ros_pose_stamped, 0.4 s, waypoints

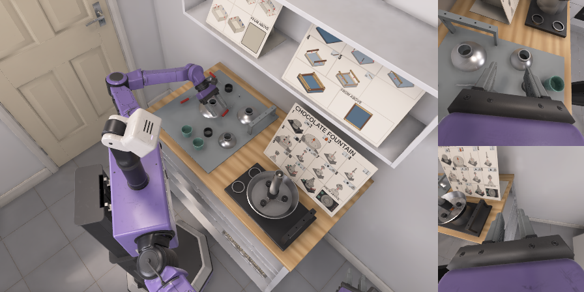R 660 -404 255, 55 65 -53, 76 -65 0, 31. L 411 440 129, 44 -61 -66, -81 -58 0, 59. Base. Camera 200 -490 1325, 12 52 -85, 98 -22 0
right_pose: {position: {x: 0.6599, y: -0.4039, z: 0.2554}, orientation: {x: -0.793, y: -0.367, z: -0.442, w: 0.203}}
right_gripper: {position: 0.0312}
left_pose: {position: {x: 0.4110, y: 0.4401, z: 0.1291}, orientation: {x: 0.810, y: -0.418, z: 0.365, w: 0.187}}
left_gripper: {position: 0.0588}
base: {forward: 0.0000, left: 0.0000, turn_left: 0.000}

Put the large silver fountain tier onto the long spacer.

right_pose: {position: {x: 0.6600, y: -0.4040, z: 0.2553}, orientation: {x: -0.793, y: -0.367, z: -0.442, w: 0.202}}
left_pose: {position: {x: 0.3755, y: 0.5792, z: 0.0945}, orientation: {x: 0.870, y: -0.280, z: 0.387, w: 0.123}}
base: {forward: 0.0002, left: 0.0000, turn_left: 0.000}
